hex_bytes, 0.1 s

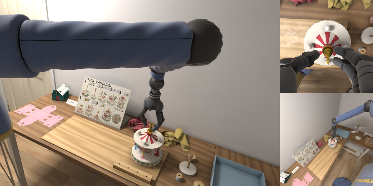R 123 644 884, 0 100 0, 90 0 -44, 33, tips 0 -28 176, 15 27 178, -15 27 178. Base. Camera 1645, 4 45 89, 100 -10 0

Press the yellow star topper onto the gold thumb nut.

7F47FF75D800800800AC2800800800800800800800800800800800800
